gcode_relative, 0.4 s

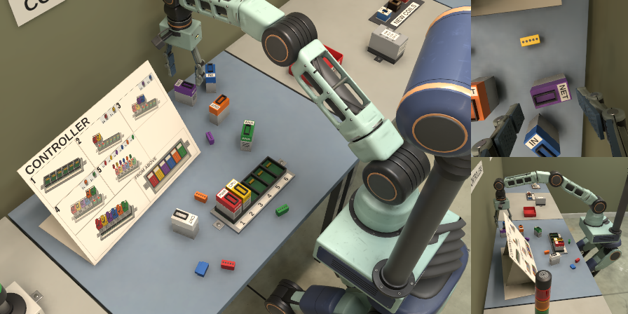R 695 -33 108, 0 -1 -100, 97 25 -1, 76. Base. Camera -149 742 1167, 40 -47 -79, -76 -65 0

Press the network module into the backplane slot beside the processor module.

G91 G1 X1.3 Y2.4 Z-11.5 A0.2 B-0.2 C0.3 S75.9
